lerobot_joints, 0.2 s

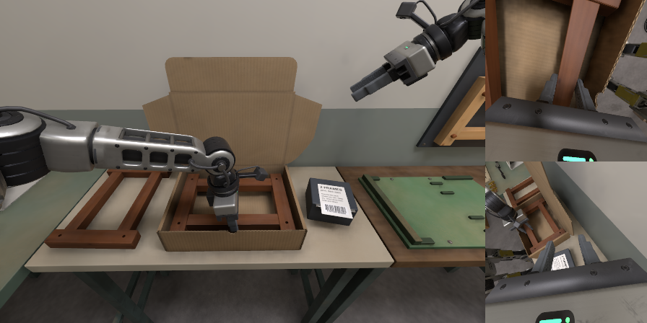R joints 94 45 -64 54 -67 90 -54, 591 -273 1205, 26 66 -71, 93 -36 0, 46. L joints 91 20 -108 93 -87 65 -18, 436 22 921, 0 -13 -99, -100 -1 1, 34. Torso joints 461. Base. Head 0 37. Camera 127 0 1348, 80 0 -61, 0 -100 0
{"right_j1.pos": 93.8, "right_j2.pos": 45.0, "right_j3.pos": -64.2, "right_j4.pos": 54.2, "right_j5.pos": -66.7, "right_j6.pos": 89.6, "right_j7.pos": -53.7, "right_grip.pos": 42, "left_j1.pos": 90.9, "left_j2.pos": 20.1, "left_j3.pos": -107.6, "left_j4.pos": 93.0, "left_j5.pos": -87.3, "left_j6.pos": 65.5, "left_j7.pos": -17.6, "left_grip.pos": 31, "t1.pos": 461.4, "forward.pos": 0.0, "left.pos": 0.0, "turn_left.pos": 0.0, "pan.pos": 0.0, "tilt.pos": 37.2}

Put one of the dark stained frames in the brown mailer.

{"right_j1.pos": 93.8, "right_j2.pos": 45.1, "right_j3.pos": -64.1, "right_j4.pos": 54.3, "right_j5.pos": -66.7, "right_j6.pos": 89.6, "right_j7.pos": -53.7, "right_grip.pos": 42, "left_j1.pos": 89.3, "left_j2.pos": 19.7, "left_j3.pos": -108.7, "left_j4.pos": 92.4, "left_j5.pos": -89.8, "left_j6.pos": 63.6, "left_j7.pos": -17.1, "left_grip.pos": 21, "t1.pos": 461.6, "forward.pos": -0.2, "left.pos": 0.0, "turn_left.pos": 0.0, "pan.pos": -0.1, "tilt.pos": 37.2}
